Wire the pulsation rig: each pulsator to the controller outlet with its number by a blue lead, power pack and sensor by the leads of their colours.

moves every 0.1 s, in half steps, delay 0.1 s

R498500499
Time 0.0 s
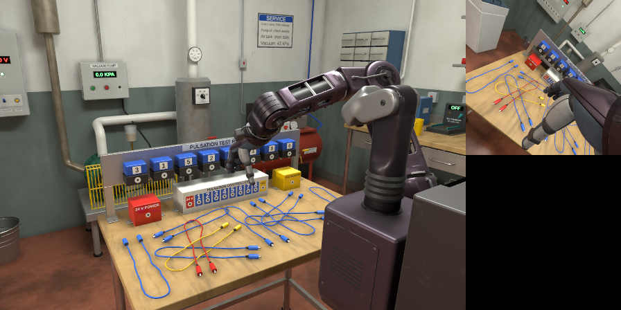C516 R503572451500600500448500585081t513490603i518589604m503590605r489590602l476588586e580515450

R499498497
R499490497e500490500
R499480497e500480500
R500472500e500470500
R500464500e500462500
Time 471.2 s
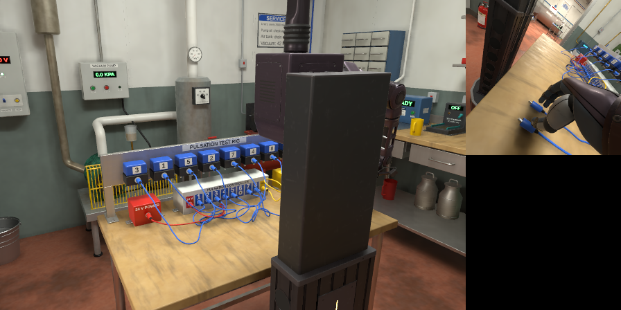C516 R619635546498599487405494469028t513519605i518560605m504560605r489560602l477562592e632531542

hold
hold
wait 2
R495498502
hold
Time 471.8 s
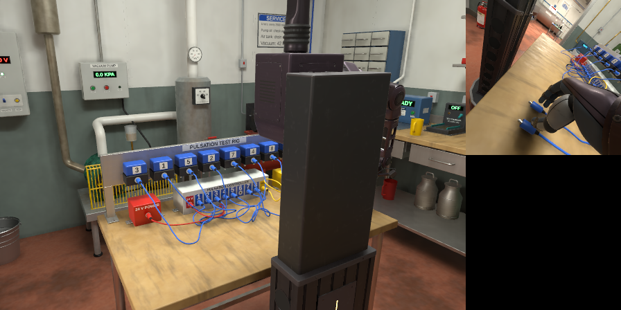C516 R619636545498599487405494470028t513519605i518560605m504560605r489560602l477562592e632532543

hold
R497498501
hold
hold
R495502498
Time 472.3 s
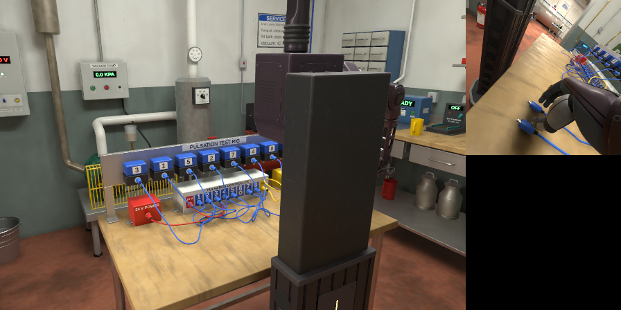C516 R619636546498599487405494470028t513519605i518560605m504560605r489560602l477562592e632532543

R490506498
R480516496502500501500
R470528493502502501500
R470532493502502501500
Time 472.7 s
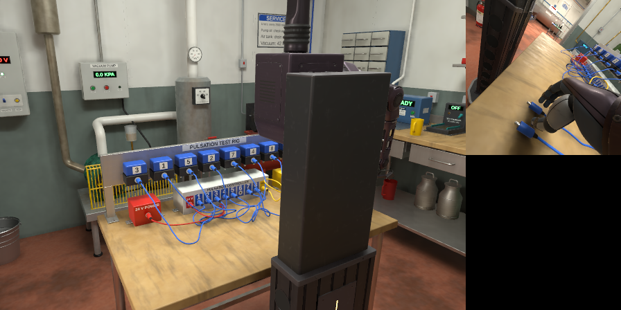C516 R615639545497599487405494470028t513519605i518560605m504560605r489560602l477562592e630534544

R476532496502502501500
R486524496
R493514497
R496506500
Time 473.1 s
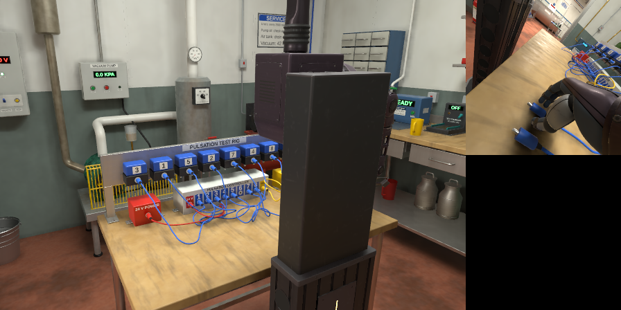C516 R612644544497599488405493471028t513519604i518560605m504560605r489560602l477562592e628539545

hold
hold
Rt500502500i500498500m500498500r500498500l500498500
R498502499t500505500i500495500m500495500r500495500l500495500
Rm500495500r500495500
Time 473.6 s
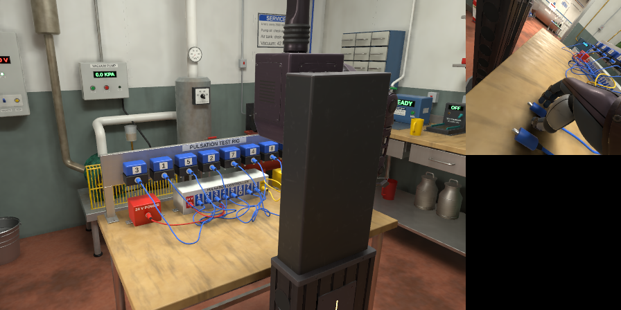C516 R612644545497599489405494471026t513519605i518558605m504558605r489558602l477560592e628539545

Rt500505500i500495500m500495500r500495500l500495500
Rt500506500i500495500m500495500r500495500l500495500
Ri500495500m500495500r500495500l500495500
Rt500507500i500495500m500495500r500495500l500494500
